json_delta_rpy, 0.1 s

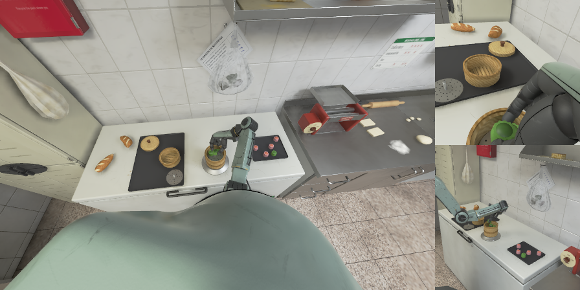R 509 245 179, -45 7 -89, 17 99 0, 12, tips 21 34 148, 21 78 150, 8 53 81, -13 50 72. Base. Head 26 56. Camera 94 32 927, 50 25 -83, 44 -90 0

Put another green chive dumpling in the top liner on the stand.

{"arm": {"position": {"x": -5.8, "y": 2.6, "z": -6.3}, "grip": 0.00}}
